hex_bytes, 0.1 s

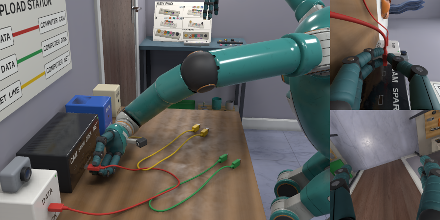R 211 175 1569, 0 100 0, -39 0 -92, 126, tips 0 -75 146, 12 74 147, -12 74 147. L -154 420 684, -25 9 -97, -8 -99 -7, 3, tips 0 10 145, 12 -10 146, -12 -9 146. Base. Camera 474, 0 38 93, 100 -1 0

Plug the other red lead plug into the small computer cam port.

8008008008008008000008008008008008008008008008007EF7FE7F6800800800FFF800800800800800800800800800800800800
